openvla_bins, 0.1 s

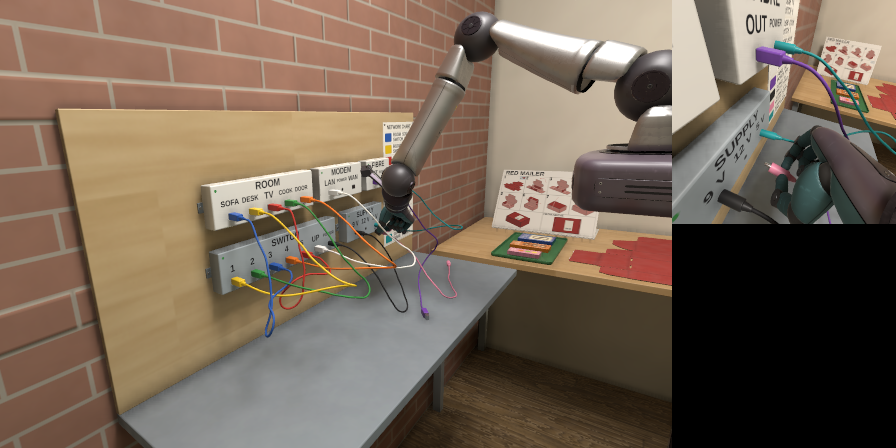R 132 30 1101, -35 79 50, 62 -21 76, 1, tips 19 34 107, 19 55 109, 7 45 62, -10 44 55, -22 42 50. Base. Camera 1278, -4 -97 -24

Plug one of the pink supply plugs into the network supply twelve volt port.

126 128 130 128 128 128 0 128 128 128 128 128 128 128 128 128 128 128 128 128 128 128 128 128 128
